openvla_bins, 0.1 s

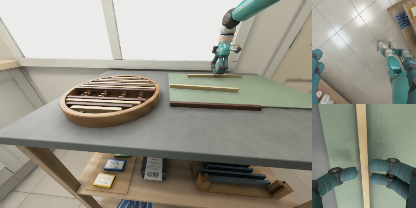R 326 -167 572, 0 84 54, -4 54 -84, 17, tips 0 -18 130, 12 17 131, -12 17 131. L -433 26 -257, 1 84 54, 69 -39 60, 126, tips 0 75 145, 12 -74 147, -12 -74 147. Base. Head -46 33. Camera 196, 0 -84 -54

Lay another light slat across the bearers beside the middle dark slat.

128 130 130 128 128 128 35 128 128 128 128 128 128 128 128 128 128 128 128 128 128 128 255 128 128 128 128 128 128 128 128 128 128 128 128 128 128
